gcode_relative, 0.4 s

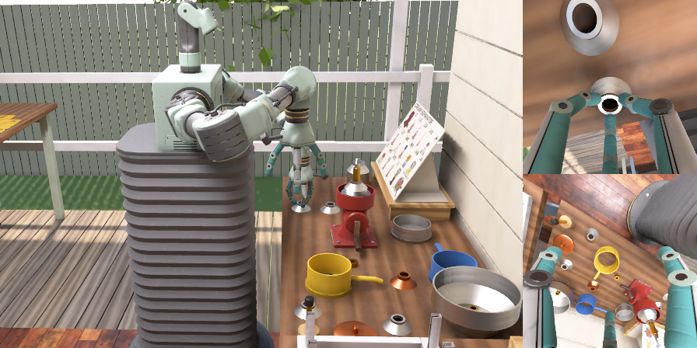R 338 -332 351, 0 0 -100, 0 100 0, 142, tips 0 -82 147, 71 41 147, -71 41 147. L 372 229 29, 0 0 -100, 20 -98 0, 29, tips 0 23 146, 20 -11 147, -20 -10 146. Base. Camera 301 -1629 861, -4 93 -36, 100 4 -1

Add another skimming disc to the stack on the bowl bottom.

T2 G91 G1 X0.9 Y-0.9 Z47.9 A0.0 B0.0 C0.0 S14.3
